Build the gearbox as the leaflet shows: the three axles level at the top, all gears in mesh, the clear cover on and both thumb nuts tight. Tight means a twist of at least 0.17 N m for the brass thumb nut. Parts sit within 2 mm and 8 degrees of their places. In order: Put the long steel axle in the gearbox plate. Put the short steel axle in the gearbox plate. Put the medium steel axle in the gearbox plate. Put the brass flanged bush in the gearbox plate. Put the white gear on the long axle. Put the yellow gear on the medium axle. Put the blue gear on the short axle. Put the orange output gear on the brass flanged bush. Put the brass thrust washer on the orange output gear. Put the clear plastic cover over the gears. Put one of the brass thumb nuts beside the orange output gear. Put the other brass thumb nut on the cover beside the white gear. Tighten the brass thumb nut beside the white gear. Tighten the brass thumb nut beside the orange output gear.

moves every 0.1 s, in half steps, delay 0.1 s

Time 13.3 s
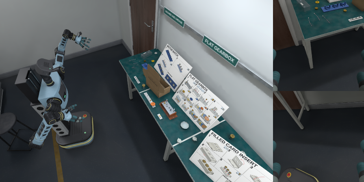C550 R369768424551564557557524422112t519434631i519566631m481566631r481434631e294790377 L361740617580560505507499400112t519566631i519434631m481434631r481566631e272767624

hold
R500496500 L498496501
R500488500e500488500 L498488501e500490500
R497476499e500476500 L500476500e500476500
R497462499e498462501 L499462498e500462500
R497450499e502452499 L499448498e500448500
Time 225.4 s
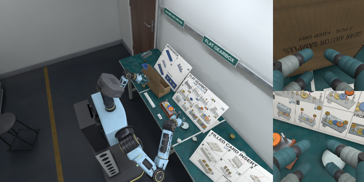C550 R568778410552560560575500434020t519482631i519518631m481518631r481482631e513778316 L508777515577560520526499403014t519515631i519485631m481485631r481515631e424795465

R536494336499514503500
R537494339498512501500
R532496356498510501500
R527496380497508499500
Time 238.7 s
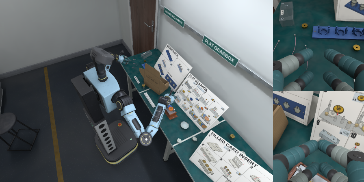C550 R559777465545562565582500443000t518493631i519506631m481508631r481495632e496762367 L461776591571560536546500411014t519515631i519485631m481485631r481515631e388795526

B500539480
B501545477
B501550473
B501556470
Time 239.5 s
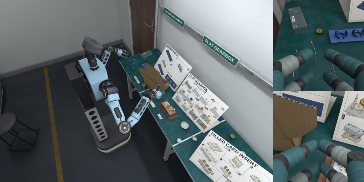C550 R536777478554562557573500431000t518493631i519506631m481508631r481495632e459762390 L458777617576560525532500405014t519515631i519485631m481485631r481515631e377795563

B502572462
B502574461
B502574461
B502574462
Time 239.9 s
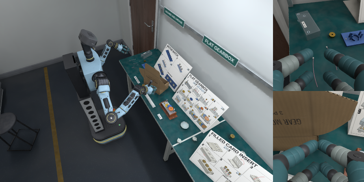C550 R521777489560562551565500424000t518493631i519506631m481508631r481495632e434762411 L459777637578560516521500402014t519515631i519485631m481485631r481515631e372795592

B502572462
B502570463
B501568464
B501565466
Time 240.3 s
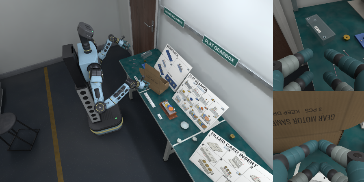C550 R506777504566562543555500416000t518493631i519506631m481508631r481495632e407762440 L462777659580560506509499400014t519515631i519485631m481485631r481515631e371795628

B501561468
B501556471
B501550474
B501544477
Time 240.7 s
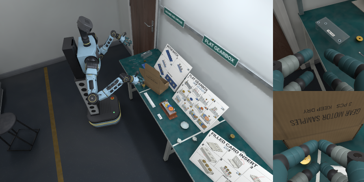C550 R496777515569562537547499412000t518493631i519506631m481508631r481495632e395762456 L466777673580560500500499400014t519515631i519485631m481485631r481515631e372795646

B500538480
B500532483
B500525487
B500518491
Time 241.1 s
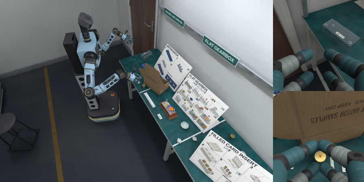C550 R490777524572562533542499409000t518493631i519506631m481508631r481495632e385762471 L469777683580560495494499400014t519515631i519485631m481485631r481515631e374795662

B500510495
hold
hold
hold
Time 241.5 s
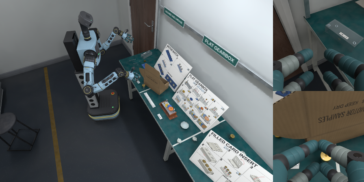C550 R489777526572562531540499408000t518493631i519506631m481508631r481495632e383762475 L470777686580560493492499400014t519515631i519485631m481485631r481515631e375795667

hold
hold
R496500528500502500500
R495502558t500498500i500501499m500500499r500500499
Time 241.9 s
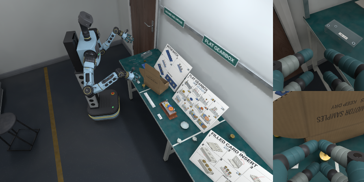C550 R488777526572562531540500408000t518493631i519506631m481508631r481495632e383762475 L470777685580560494492500400014t519515631i519485631m481485631r481515631e375795667

R493506599499506498500t500490500i500510500m500508500r500490500
R493512630501508497500t500484500i500517500m500515500r500482500
R489520652501512497500t500485500i500517500m500515500r500482500
R488524663501512497500i500511500
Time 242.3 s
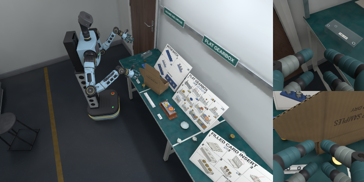C550 R488778538573562529538499407013t518484631i519513631m481514631r481488632e389764477 L470777685580560494492500400014t519515631i519485631m481485631r481515631e375795667

R488526667503514495500
R488528669503514495500
R486530670503514495500
R486534670501514496500e551568654
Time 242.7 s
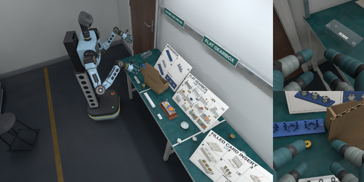C550 R487784565576561523529500404033t518475631i519524631m481524631r481475631e404782499 L470777685580560494493500400014t519515631i519485631m481485631r481515631e375795667

R486536670501514496500e542550653
R486538668501514496500e535536650
R485538666501512497500e526524649
R487538664501512497500e519512647
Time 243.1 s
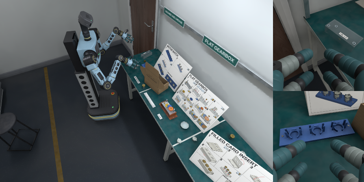C550 R486789588579559517522499402033t518475631i519524631m481524631r481475631e409788517 L470777685580560494493500400014t519515631i519485631m481485631r481515631e375795667

R488534661501510497500e514500644
R488532655501510497500e512488637
R489524631501508497500
R491514604
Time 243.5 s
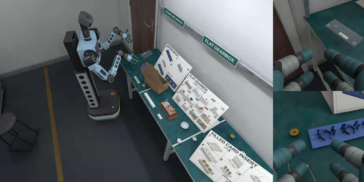C550 R484795613580558512515499401033t518475631i519524631m481524631r481475631e412789540 L470777685580560494493499400014t519515631i519485631m481485631r481515631e375795667

R493508563502502499500
R495504531
hold
hold
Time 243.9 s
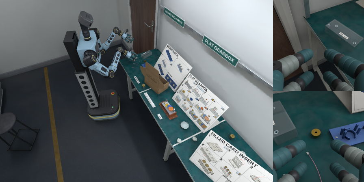C550 R483796627581557510513499401033t518475631i519524631m481524631r481475631e413787552 L470777686580560494492499400014t519515631i519485631m481485631r481515631e375795667

hold
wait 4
R499500496
hold
hold
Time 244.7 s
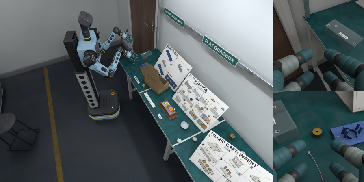C550 R483797627581558510513500401033t518475631i519524631m481524631r481475631e412787552 L470777685580560494492499400014t519515631i519485631m481485631r481515631e375795667

R523496501502500493500
R550492507502500485500
R588484512504500472500e538476507
R612480515504500461500e547468510
R614494515506500458500e545468511
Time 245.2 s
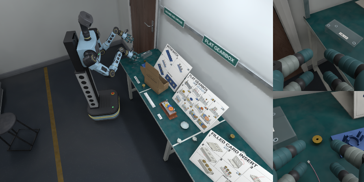C550 R491795628586550511513499401033t518475631i519524631m481524631r481475631e417784554 L470777685580560494492499400014t519515631i519485631m481485631r481515631e375795667

R600516512506500465500
R568546508503498476500
R537564503502498487500
R513564500
